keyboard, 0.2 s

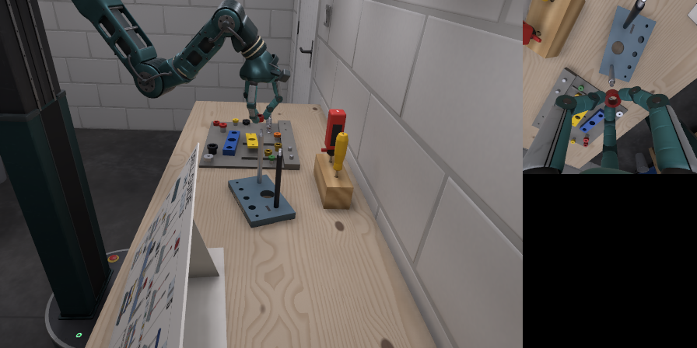R 6 326 863, 2 100 0, -99 2 -16, 18, tips 0 -15 151, 20 12 152, -12 7 151. Base. Camera 547, 2 51 86, 100 -4 0

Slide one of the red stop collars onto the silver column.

> d6 r5 s10 e1 j1 x15 index -1 0 0 middle 0 1 1
